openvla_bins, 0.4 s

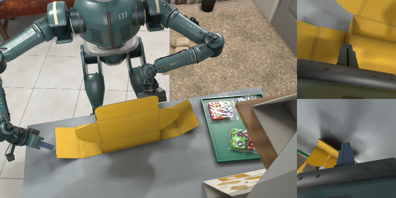R -410 198 1173, 56 39 73, -77 -6 63, 0. L 30 85 1212, 15 96 23, -97 18 -14, 2. Base. Camera 1824, -1 -62 -79

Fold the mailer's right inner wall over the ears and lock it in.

155 115 125 129 134 123 35 128 128 128 128 128 128 0 128 128 128
